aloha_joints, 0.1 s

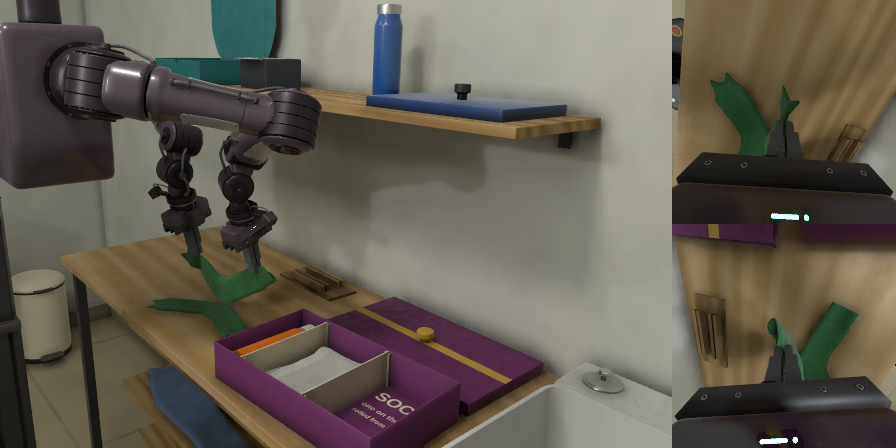R joints 78 39 -105 113 -63 -29 55, 424 -110 126, 24 6 -97, -94 -23 -25, 2. L joints 85 23 -115 115 -72 -29 106, 376 80 126, 24 6 -97, 94 24 25, 2. Torso joints 844. Base. Camera -269 -1209 607, 62 73 -28, 77 -64 2
[1.486, 0.398, -2.000, 2.011, -1.253, -0.509, 1.851, 0.02, 1.367, 0.688, -1.838, 1.970, -1.106, -0.511, 0.953, 0.02, 0.844, 0.000, 0.000, 0.000]

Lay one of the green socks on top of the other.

[1.429, 0.347, -2.042, 2.001, -1.245, -0.608, 1.905, 0.00, 1.313, 0.722, -1.879, 2.000, -1.013, -0.608, 0.905, 0.00, 0.844, 0.000, 0.000, 0.000]
